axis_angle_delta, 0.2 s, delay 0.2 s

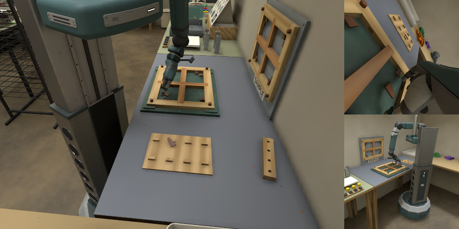R 50 304 843, -29 -13 -95, 41 -91 0, 52, tips 15 0 124, 15 91 124, 7 43 75. Base. Camera 572 -390 1366, -45 65 -62, 82 57 1

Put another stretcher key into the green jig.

position: 0.0 -0.2 -1.4; rotation: 0.29 -0.67 -0.69 3.4; gripper: 2.8; thumb: 0.1 1.7 -1.8; index: 0.2 -1.8 -1.6; middle: 0.0 0.0 0.0
base: 0.0 0.0 0.0
